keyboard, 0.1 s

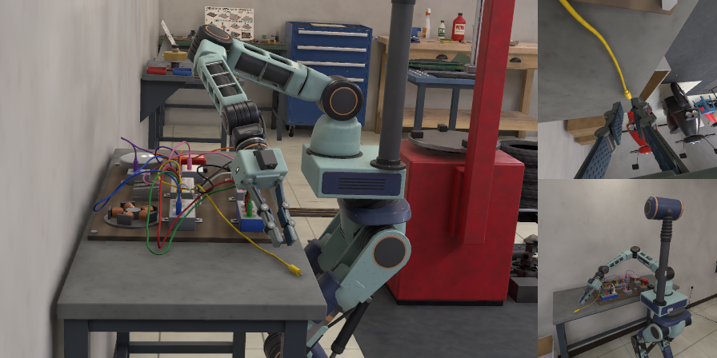R 52 488 1442, 34 68 -65, 88 1 47, 18. Base. Camera 548, 1 25 97, 100 -5 0

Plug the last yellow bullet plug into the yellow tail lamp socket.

> d3 f6 s6
